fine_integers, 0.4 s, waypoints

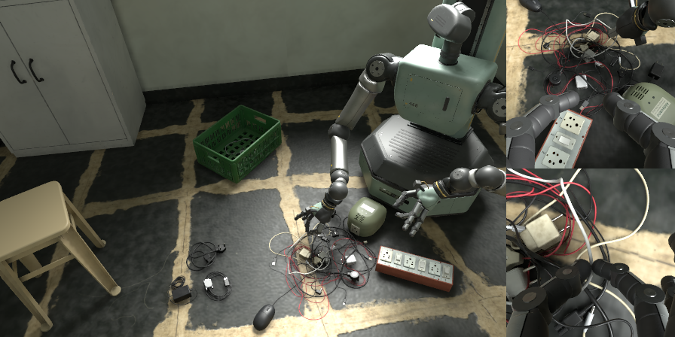R 624 -195 74, 48 -25 -84, -40 -92 4, 0, tips 0 -9 147, 23 77 145, 0 9 148, -23 77 145. L 486 102 307, 50 -58 -64, -77 -64 -1, 22, tips 0 21 145, 23 -103 129, 0 -18 146, -23 -103 129. Camera 1421 383 1405, -48 -54 -69, -68 73 -9
62409,-19489,7365,28182,-5675,8148,0,0,-873,14668,2303,7737,14533,0,894,14785,-2303,7749,14534,48591,10225,30716,23245,-10940,10932,2178,0,2110,14505,2303,-10271,12903,0,-1838,14623,-2303,-10272,12902

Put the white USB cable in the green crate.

59024,-25644,9210,28518,-4794,8227,5,0,418,14086,2303,7728,14541,0,-884,13998,-2303,7762,14458,48592,10244,30694,23256,-10939,10924,2061,0,2068,14447,2303,-10298,12907,0,-1875,14634,-2303,-10298,12906
